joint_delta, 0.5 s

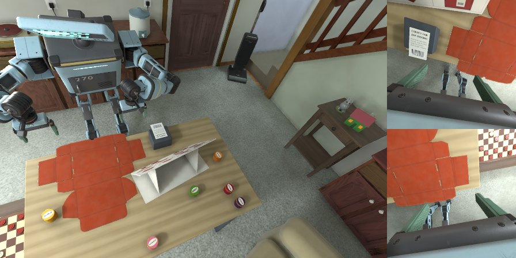R joints 102 53 -55 111 90 -114 56, 464 -288 235, 0 0 -100, 0 -100 0, 110. L joints 107 29 -62 104 86 -114 72, 481 130 230, 0 0 -100, 0 -100 0, 110. Torso joints 404. Base. Camera 1199 -24 1075, -49 40 -78, 45 88 17

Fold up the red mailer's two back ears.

R501499499499499499500500 L501499500499500500500500 B501460500
